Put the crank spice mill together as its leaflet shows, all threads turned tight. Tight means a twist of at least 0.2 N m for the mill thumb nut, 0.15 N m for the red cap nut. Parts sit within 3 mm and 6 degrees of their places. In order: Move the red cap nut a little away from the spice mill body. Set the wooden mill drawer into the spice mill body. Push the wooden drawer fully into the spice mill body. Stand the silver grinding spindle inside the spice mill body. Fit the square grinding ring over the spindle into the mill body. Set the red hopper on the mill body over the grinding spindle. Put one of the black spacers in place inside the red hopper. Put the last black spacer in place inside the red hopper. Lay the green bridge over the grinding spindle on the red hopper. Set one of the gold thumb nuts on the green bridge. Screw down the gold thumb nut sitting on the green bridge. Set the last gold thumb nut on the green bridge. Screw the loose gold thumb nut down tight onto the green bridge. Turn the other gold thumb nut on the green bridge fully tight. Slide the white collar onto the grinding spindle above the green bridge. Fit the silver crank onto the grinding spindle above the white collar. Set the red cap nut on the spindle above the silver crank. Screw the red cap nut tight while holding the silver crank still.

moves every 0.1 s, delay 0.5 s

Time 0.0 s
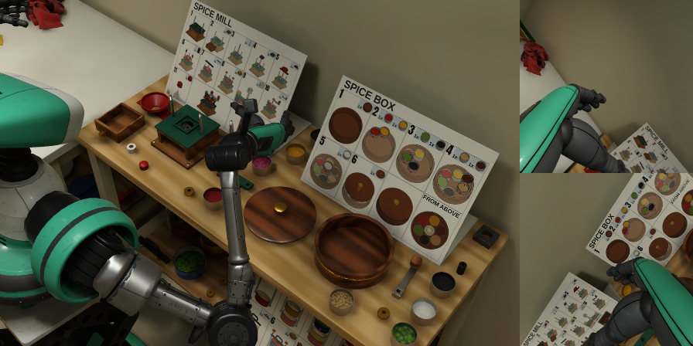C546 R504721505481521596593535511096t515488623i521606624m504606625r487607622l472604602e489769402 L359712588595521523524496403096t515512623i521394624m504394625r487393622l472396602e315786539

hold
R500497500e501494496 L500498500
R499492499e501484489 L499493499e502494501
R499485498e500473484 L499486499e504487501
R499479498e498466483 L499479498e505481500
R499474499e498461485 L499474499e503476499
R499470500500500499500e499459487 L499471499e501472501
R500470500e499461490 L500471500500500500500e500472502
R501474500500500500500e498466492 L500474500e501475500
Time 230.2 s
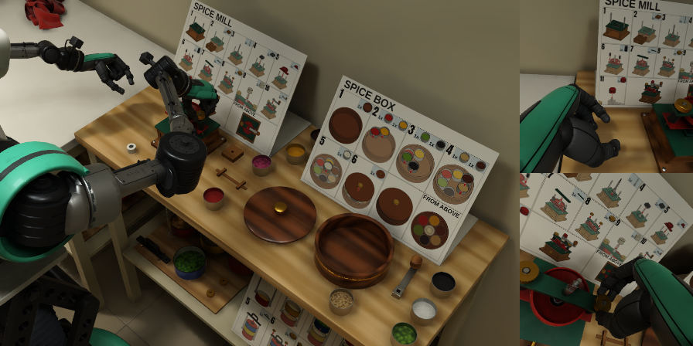C546 R464771561500600501578500562017t512530624i524563625m506562624r490543556l478542551e465715461 L411774594560573468452500412015t515474624i515431625m507457574r490459566l479461559e301714547

R502499499500505500500
R503499499500509500500t512536483m499484492
R502499499500512500500
R502499499500513500500
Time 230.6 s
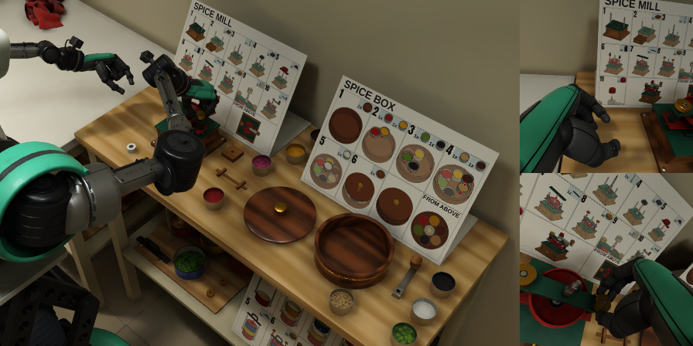C546 R464771560500600500580500560017t512531624i525562625m506562624r490543556l478542551e464715462 L411774594560573468452500412015t515474624i515431625m507457574r490459566l479461559e301714547

R503499499500513500500
R502499499500512500500
R502499499500512499500
R502499499500512499500
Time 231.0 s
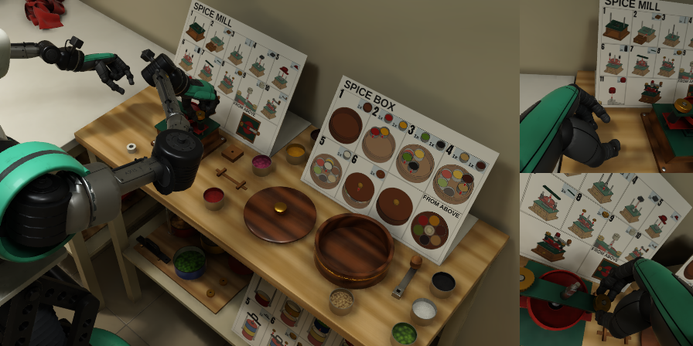C546 R464771560500600500584500555017t513530624i525562625m505562624r490543556l478542551e463715463 L411774594560573468452500412015t515474624i515431625m507457574r490459566l479461559e301714547

R502499500500508500500t511537482i495481492m501488495
hold
hold
R501499501
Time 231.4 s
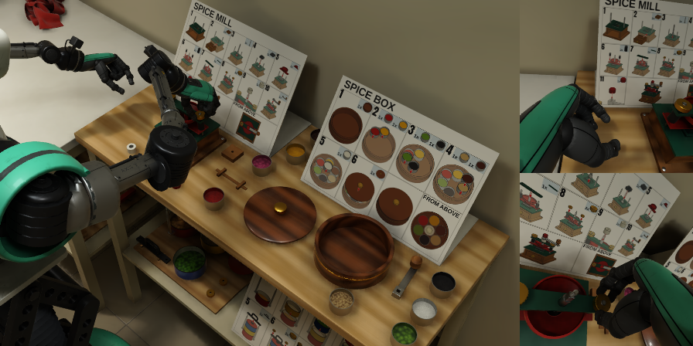C546 R465771560500600500592500539015t514530624i525563625m505559623r490543556l478542551e458715466 L411774594560573468452500412015t515474624i515431625m507457574r490459566l479461559e301714547

hold
R501499501500503500500
R501499501500507500500
R501499501500509500500e492495509
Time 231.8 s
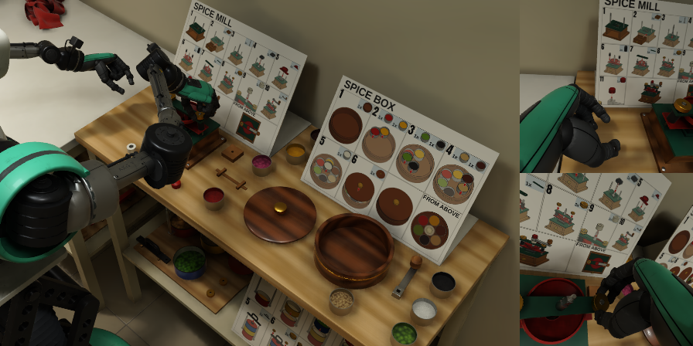C546 R465771560500600500595500532015t514530624i524563625m506559623r490543556l478542551e457715467 L411774594560573468452500412015t515474624i515431625m507457574r490459566l479461559e301714547

R501499501500510500500
R501499501500511500500e490492510
R501499501500511500500t514537482
R501499501500509499500
hold
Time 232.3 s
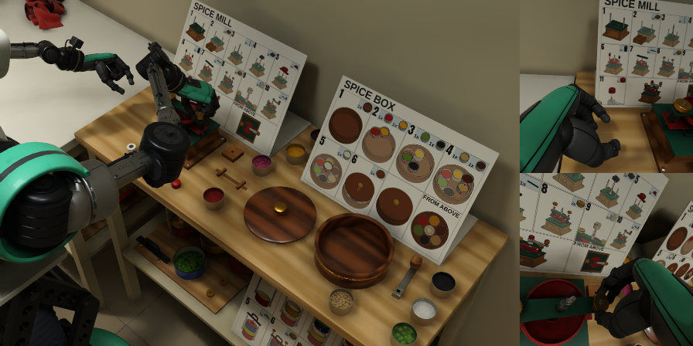C546 R465771560500600500597500526015t513530624i524563625m507559623r490543556l478542551e455715469 L411774594560573468452500412015t515474624i515431625m507457574r490459566l479461559e301714547

hold
hold
R501499501500505500500
R501499500500509500500
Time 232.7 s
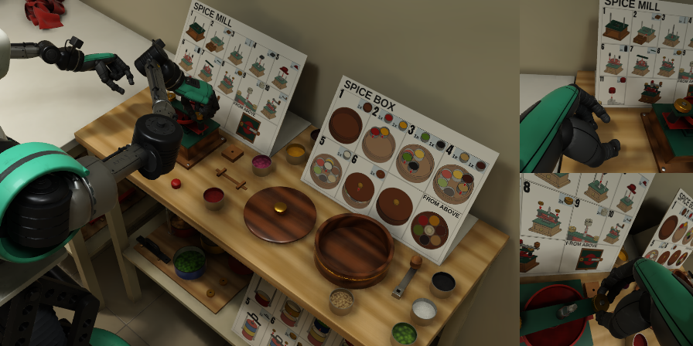C546 R465771560500600500599500514015t512530624i524563625m507559623r490543556l478542551e452713472 L411774594560573468452500412015t515474624i515431625m507457574r490459566l479461559e301714547

R501499500500511500500t516537481
R501499500500510500500
R501499500500507500500
R502499500500504500500
hold
